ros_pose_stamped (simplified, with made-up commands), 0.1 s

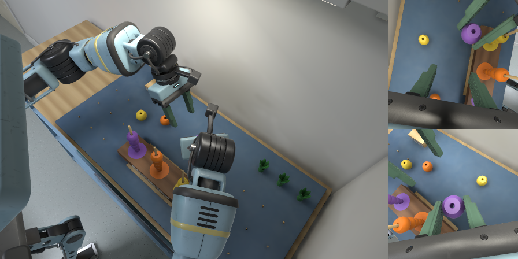R 642 -39 164, 20 57 -80, 94 -33 0, 37. L 633 48 184, 12 -37 -92, -95 -33 1, 58. Base. Camera 449 -342 774, 27 47 -84, 88 -47 3
right_pose: {position: {x: 0.6421, y: -0.0388, z: 0.1644}, orientation: {x: -0.775, y: -0.547, z: -0.257, w: 0.184}}
right_gripper: {position: 0.0365}
left_pose: {position: {x: 0.6331, y: 0.0476, z: 0.1841}, orientation: {x: 0.799, y: -0.568, z: 0.157, w: 0.120}}
left_gripper: {position: 0.0582}
base: {forward: 0.0000, left: 0.0000, turn_left: 0.000}

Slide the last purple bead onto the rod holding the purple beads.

right_pose: {position: {x: 0.6030, y: -0.0061, z: 0.1784}, orientation: {x: -0.774, y: -0.548, z: -0.257, w: 0.186}}
right_gripper: {position: 0.0347}
left_pose: {position: {x: 0.6349, y: 0.0866, z: 0.1612}, orientation: {x: 0.788, y: -0.586, z: 0.146, w: 0.118}}
base: {forward: 0.0001, left: -0.0001, turn_left: 0.000}
